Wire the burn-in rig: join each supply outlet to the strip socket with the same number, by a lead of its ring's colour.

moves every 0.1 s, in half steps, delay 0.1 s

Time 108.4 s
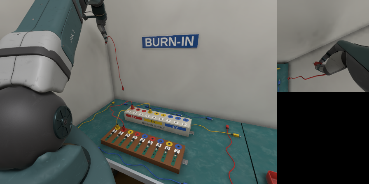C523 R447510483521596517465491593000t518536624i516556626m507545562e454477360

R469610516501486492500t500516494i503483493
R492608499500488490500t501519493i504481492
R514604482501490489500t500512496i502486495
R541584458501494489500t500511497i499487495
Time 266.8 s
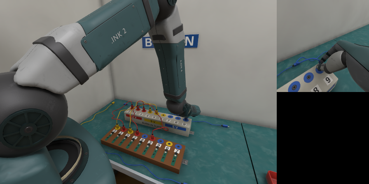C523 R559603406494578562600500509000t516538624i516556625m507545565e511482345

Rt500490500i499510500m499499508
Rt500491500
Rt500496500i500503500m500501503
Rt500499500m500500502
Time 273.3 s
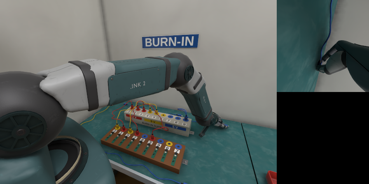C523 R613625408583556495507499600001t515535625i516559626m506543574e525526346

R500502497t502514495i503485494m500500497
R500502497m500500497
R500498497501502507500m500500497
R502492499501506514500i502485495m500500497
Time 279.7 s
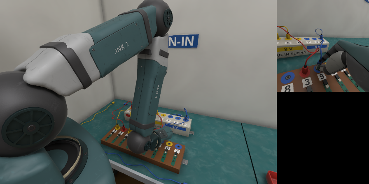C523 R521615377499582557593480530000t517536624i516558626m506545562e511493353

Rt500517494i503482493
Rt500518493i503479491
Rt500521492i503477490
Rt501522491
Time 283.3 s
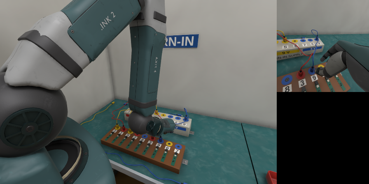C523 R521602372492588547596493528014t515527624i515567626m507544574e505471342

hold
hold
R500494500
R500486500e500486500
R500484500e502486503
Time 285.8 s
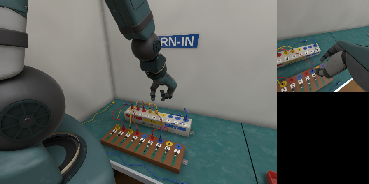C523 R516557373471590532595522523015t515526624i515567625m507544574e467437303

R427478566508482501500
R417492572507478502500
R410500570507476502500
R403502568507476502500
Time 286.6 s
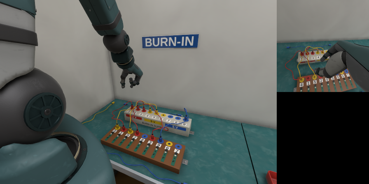C523 R481553398459586529582521553015t515526624i515567625m507544574e463437308

R386512525506478505500
R388522521506478505500
R392536518505480506500
R398552516506484508500
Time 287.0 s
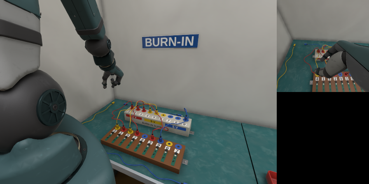C523 R458556402452584525572521566015t515526624i515567625m507544574e460439315

R416574512506488508500
R435592507506492508500
R460604501506498508500
R477610493506504508500
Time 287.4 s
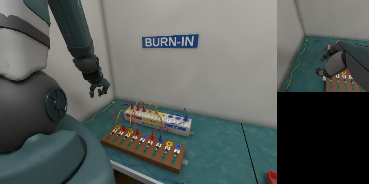C523 R443572405446581525565522572015t515526624i515567625m507544574e456447335

R488612481506506508500
R494610472505506506500
R498606461505506506500
R500600452505506506500
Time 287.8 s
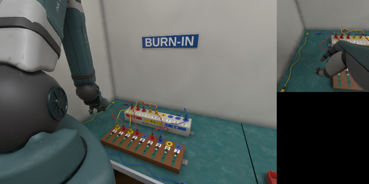C523 R440595401443577529567523571015t515526624i515567625m507544574e453465357

R504594444504506505500
R506584439502504503500
R508564448501502502500
R506544462501502502500
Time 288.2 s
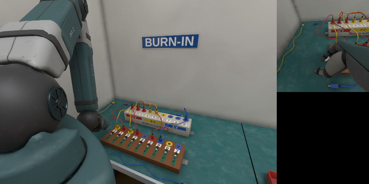C523 R441614389441574533568523569015t515526624i515567625m507544574e452486370

R504522479
hold
hold
hold
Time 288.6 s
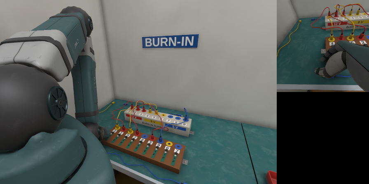C523 R442618386441573534569523569015t515526624i515567625m507544574e452490372

R501488502499494496500
R501476502497490490500
R501470504487488487500
R502470506476486486500
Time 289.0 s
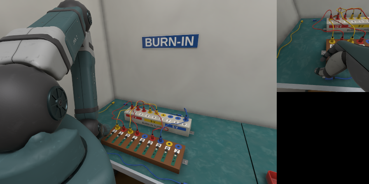C523 R442614386444578528566522572015t515526624i515567625m507544574e452483369

R502462506472482484500
R501454504477478483500
R501450504482474483500
R501448504487472483500
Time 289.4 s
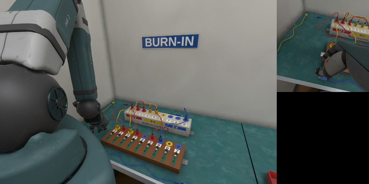C523 R442606386452587506558527577015t515526624i515567625m507544574e454465357

R504444505491470482500
R508444507494468482500
R515446509498468481500
R521448511501470482500
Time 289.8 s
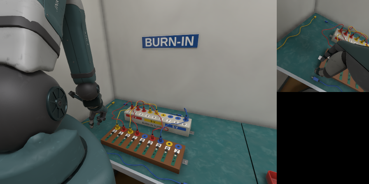C523 R445594387465593492543523587015t515526624i515567625m507544574e455454345

R531452511502470480500
R537462512507472479500
R531482511508472481500
R523504507508472481500
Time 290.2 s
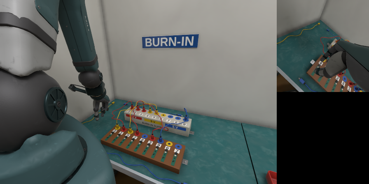C523 R452587389480598490526515595015t515526624i515567625m507544574e458448337

R512524506508470481500
R504540502508470481500
R500550500509472483500
R499556498512476486500
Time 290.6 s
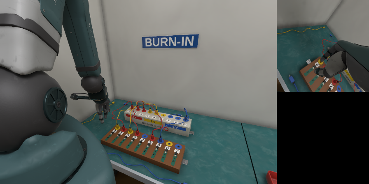C523 R454594390496600494506506600015t515526624i515567625m507544574e458454345

R499552498511486491500
R499542498509494495500
R499524498
hold
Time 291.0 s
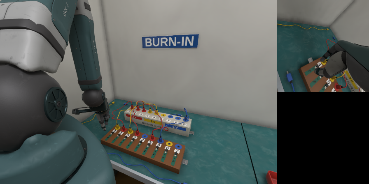C523 R454603390500600500499500600015t515526624i515567625m507544574e458462355

hold
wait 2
R500498500496502501500
R500490500491504502500
R501470502486508505500
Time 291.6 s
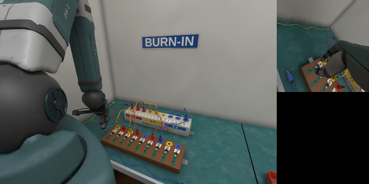C523 R454603390500600498500502600015t515526624i515567625m507544574e458461353

R500448500485512507500
R500424497483518511500
R501408494483524513500
R501396494485526514500
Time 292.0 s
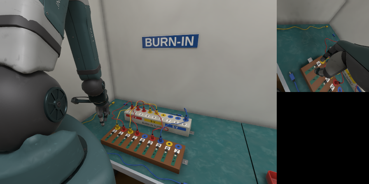C523 R454590389492599487510514599015t515526624i515567625m507544574e458449338

R501394494490526513500
R499392493494528512500
R498394494497528512500
R493404501503526513500
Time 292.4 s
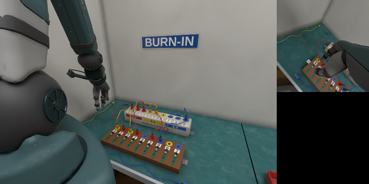C523 R453568388480597484528521594015t515526624i515567625m507544574e459438314

R485420507508522514500
R480450510509516511500
R474480512507510509500
R468504517506508508500
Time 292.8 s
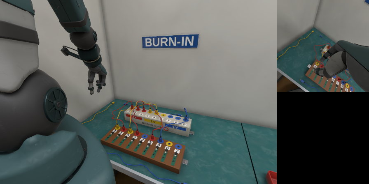C523 R450553389470595493539520590015t515526624i515567625m507544574e458436303

R466520521507508509500
R469548529510512513500
R475574532509518515500
R482592532509520515500
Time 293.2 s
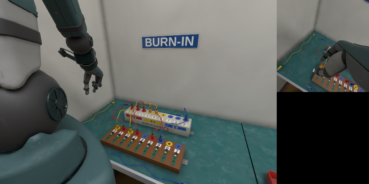C523 R443560395462592501545518588015t515526624i515567625m507544574e457439316

R490600526511520517500
R495604516511522517500
R498606507511522517500
R501608494512522519500
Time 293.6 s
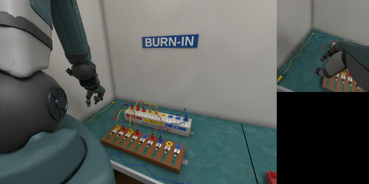C523 R440581400452587513556519581015t515526624i515567625m507544574e454451341

R501606482510522520500
R503602468509522518500
R507598457509520518500
R509590450508516514500
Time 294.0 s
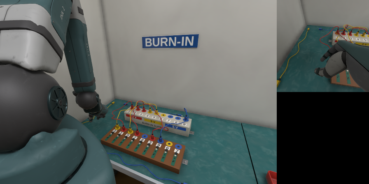C523 R440602396444578527565521573015t515526624i515567625m507544574e452472362

R511576449505512509500
R508554458502506506500
R507534469501502502500
R505516484
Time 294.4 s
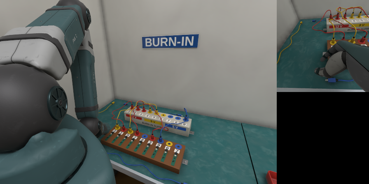C523 R441616387441574534569523569015t515526624i515567625m507544574e452489372

R502506493500500500500
hold
hold
R500486503499494496500
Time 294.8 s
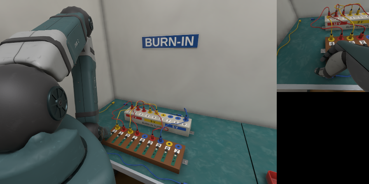C523 R442618385441574534569523569015t515526624i515567625m507544574e452491372

R501474504497490490500
R501470504487488487500
R501470504476486486500
R501464504472482484500
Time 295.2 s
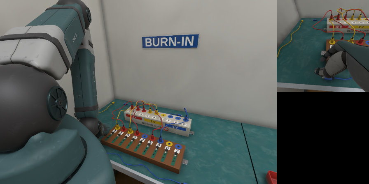C523 R442613386445579525565523572015t515526624i515567625m507544574e453478366

R502456506477478483500
R502450506482474483500
R502446506487472483500
R504444505491470482500
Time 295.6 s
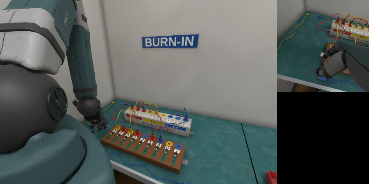C523 R443604386453588504556527578015t515526624i515567625m507544574e454462354

R506444505494468482500
R513444507498468481500
R523446510501470482500
R533454513502472480500
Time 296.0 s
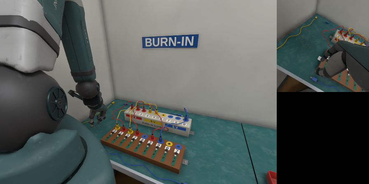C523 R445593387466594492541522589015t515526624i515567625m507544574e456451342

R535464513507472479500
R531482511507470479500
R523502507508470481500
R512524506508470481500
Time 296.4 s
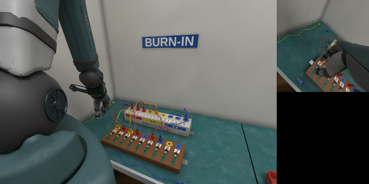C523 R453587389483598490523514596015t515526624i515567625m507544574e459449338

R504540502509470483500
R500550500511472484500
R499556498512476486500
R499552498511486491500
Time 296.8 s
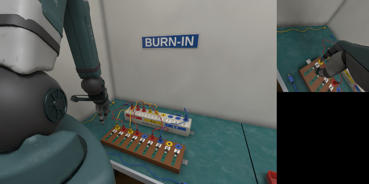C523 R454596390497600495504505600015t515526624i515567625m507544574e458457349

R499542498509494495500
R499524498
hold
hold
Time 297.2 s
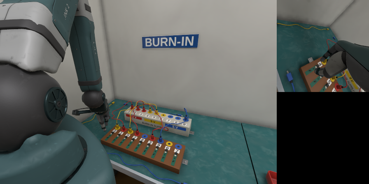C523 R454603390500600500499500600015t515526624i515567625m507544574e458462355

hold
hold
R500498500496502501500
R500492500491504502500
R500474500488506504500
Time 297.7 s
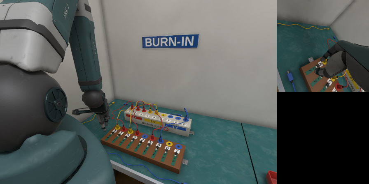C523 R454602390499600497500503600015t515526624i515567625m507544574e458461353

R502452499485510507500
R500428497483518511500
R500410497483524513500
R501398494485526514500
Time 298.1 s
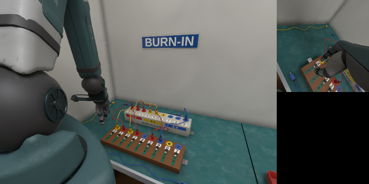C523 R454588389491599486512515598015t515526624i515567625m507544574e458449339

R501392494490526513500
R499392493493528513500
R499394493497528512500
R494402499503526513500
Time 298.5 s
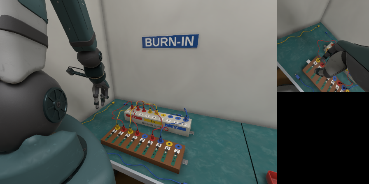C523 R453566388479596484529522593015t515526624i515567625m507544574e459439315

R486416505508524514500
R479446512509518511500
R474478512507510509500
R468502515506506508500
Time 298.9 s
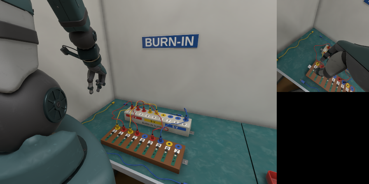C523 R449553390469595493540519590015t515526624i515567625m507544574e458436303

R465518520506508511500
R469544529507512512500
R475572537509516515500
R481592535511520517500
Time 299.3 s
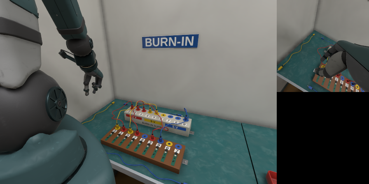C523 R443562396461592501546519587015t515526624i515567625m507544574e457439316

R488600527511522517500
R494604515511522517500
R498606507512522519500
R501608494512522519500
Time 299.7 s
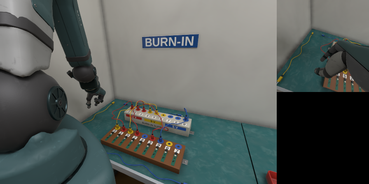C523 R440583400451586515557519580015t515526624i515567625m507544574e454450340

R502606483512522519500
R504602469510522520500
R507598457509520518500
R509590450507516515500
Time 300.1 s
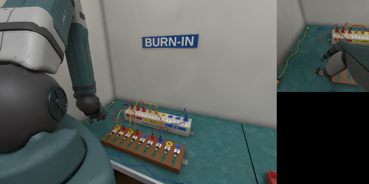C523 R440605395443577529566522572015t515526624i515567625m507544574e452472362

R510578447505512509500
R508556455504506505500
R507536469
R503516485
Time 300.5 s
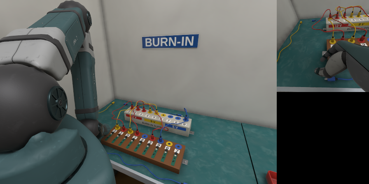C523 R442617386441574534569523569015t515526624i515567625m507544574e452490372

hold
R502500499
hold
R500498500
R500488503499496496500
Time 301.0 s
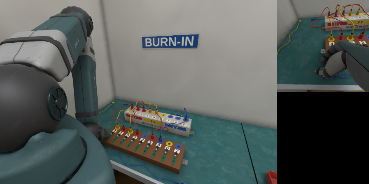C523 R442618386441574534569523569015t515526624i515567625m507544574e452490372

R500476503497490490500
R502470503487488487500
R501470504475486487500
R499464506472482484500
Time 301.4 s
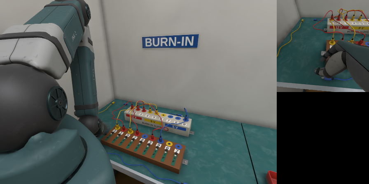C523 R442613386445581522565524572015t515526624i515567625m507544574e453478366

R501456504477478483500
R502448506481474482500
R502446506487472483500
R504444505491470482500
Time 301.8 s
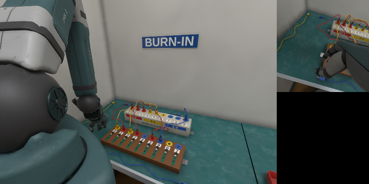C523 R443603386454589501555527579015t515526624i515567625m507544574e454462354

R506444505495468481500
R515444509498468481500
R523448510501470482500
R531454511502472480500
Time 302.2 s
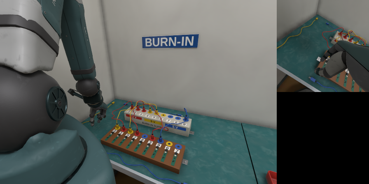C523 R446591387468594491539522590015t515526624i515567625m507544574e456451342

R537462512507472479500
R531480511507470479500
R522502508508470481500
R512524506508470481500
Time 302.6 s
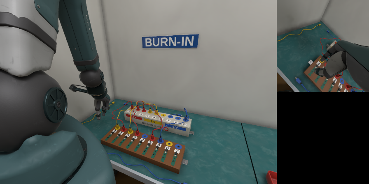C523 R453587390485598490521513597015t515526624i515567625m507544574e459449338

R504540502509470483500
R500552500511472484500
R499556498512476486500
R499552498511486491500
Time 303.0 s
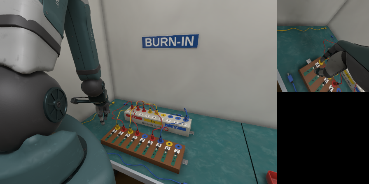C523 R454597390498600496502504600015t515526624i515567625m507544574e458456348

R499542498510494497500
R500524497
hold
hold
